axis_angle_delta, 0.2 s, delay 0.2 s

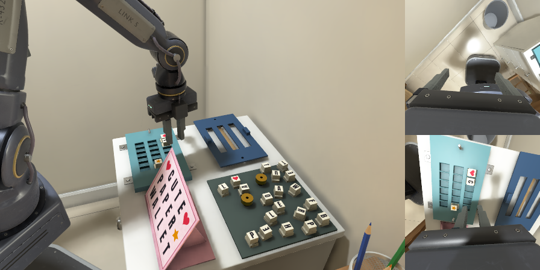R 407 -329 796, 0 0 -100, 87 -50 0, 23. L 368 168 958, 0 0 -100, 0 -100 0, 110. Base. Camera -94 -667 1226, 72 37 -58, 46 -89 -1

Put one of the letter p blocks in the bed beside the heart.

right position: -5.9 -10.2 -0.1; rotation: 0.00 0.01 1.00 29.6
left position: 0.0 -0.1 0.0; rotation: 0.49 -0.87 0.03 0.1
